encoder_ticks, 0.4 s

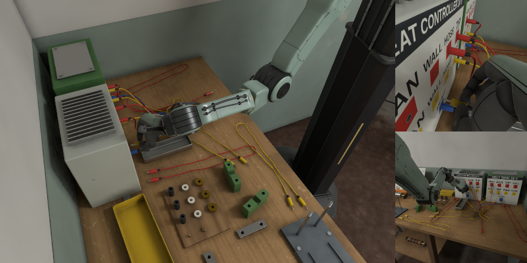R joints -29 34 70 -43 -91 112, 744 190 96, 45 8 -89, 18 -98 0, 0, tips 23 49 129, 24 73 131, 8 54 78, -14 51 69. Torso joints 690. Base. Camera 647 813 827, -10 -66 -74, -99 15 -1
1718,2431,2847,1555,1008,3320,0,23,49,129,24,73,131,8,54,78,-14,51,69,690,0,0,2048

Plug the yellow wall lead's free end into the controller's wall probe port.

1720,2437,2842,1558,1002,3320,0,24,57,124,25,64,127,8,54,76,-14,52,67,690,0,0,2048
